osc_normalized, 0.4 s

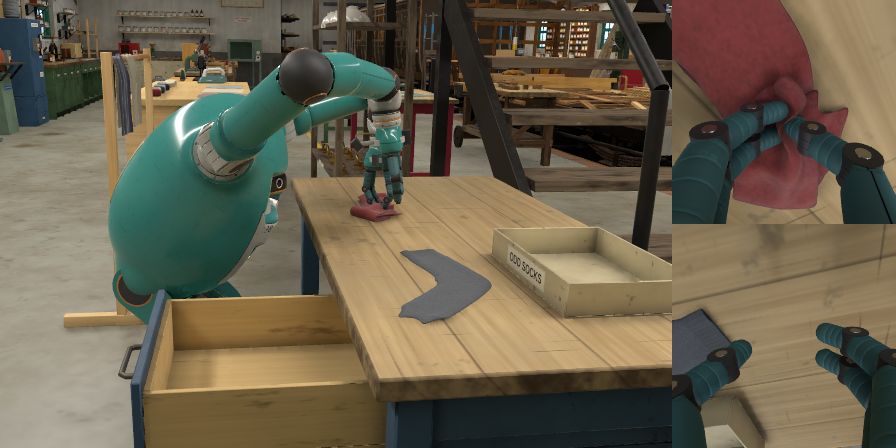R 448 -155 929, 16 4 -99, -11 99 3, 51, tips 0 -35 145, 12 33 146, -12 33 146. L 404 106 843, 3 -3 -100, 92 -38 4, 0, tips 0 8 145, 12 -5 146, -12 -8 147. Base. Camera 484 -1645 1240, -11 96 -25, 99 12 2

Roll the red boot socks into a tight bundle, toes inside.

[0.000, 0.000, 0.000, 0.000, 0.000, 0.000, 0.20, 0.000, 0.000, 0.000, 0.000, 0.000, 0.000, 0.000, 0.000, 0.000, -0.027, -0.076, 0.131, 0.017, 0.006, -0.093, 1.00, 0.000, 0.000, 0.000, 0.000, 0.000, 0.000, 0.000, 0.000, 0.000, 0.000, 0.000, 0.000]
